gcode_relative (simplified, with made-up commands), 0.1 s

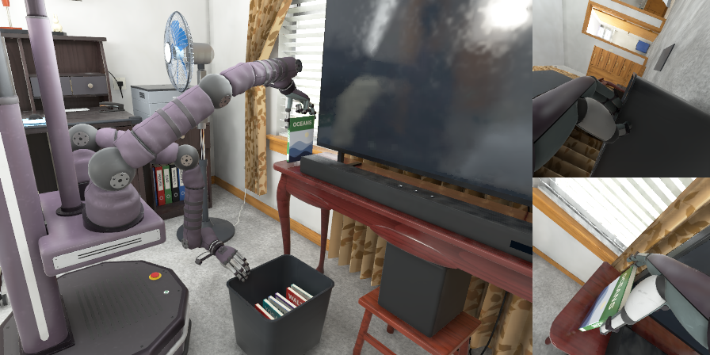R 818 -71 840, 12 0 -99, 99 8 12, 114, tips 15 -12 141, 25 145 124, 2 142 136, -8 30 61, -22 31 56. L 492 -160 264, 42 -61 -67, 28 79 -55, 1, tips 15 -31 140, 21 -49 140, 4 -47 141, -13 -49 136, -27 -46 121. Camera -128 -1131 1090, 57 76 -33, 80 -59 2

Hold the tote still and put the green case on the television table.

T2 G91 G1 X0.0 Y0.0 Z0.0 A0.0 B0.0 C0.0 S0.0
